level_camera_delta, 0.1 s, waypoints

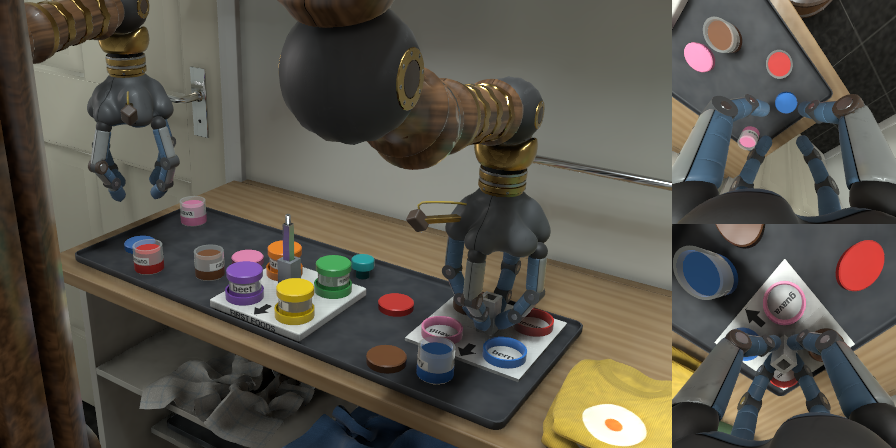R 214 533 940, 0 100 0, 58 0 82, 18, tips 0 -19 178, 19 0 177, 0 19 177, -18 0 178. L -320 449 1209, 0 100 0, -52 0 -85, 62, tips 0 41 179, 41 0 179, 0 -41 178, -41 0 178. Base. Camera 571, 0 39 92, 100 -1 0

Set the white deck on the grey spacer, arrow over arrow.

R500499500500500499485t500521487i470500480m500470480r530500480 L500500500501500500501t500500500i500500500m500500500r500500500 B500500500
